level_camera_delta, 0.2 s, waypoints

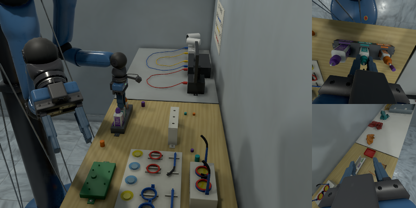R -172 345 458, 42 58 -70, -86 0 -51, 54. L -169 670 1184, -1 100 0, 18 0 98, 23. Base. Camera 766, 0 49 87, 100 0 0

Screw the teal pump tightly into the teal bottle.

R500501500501499500500 L500501500500500500510 B500500500
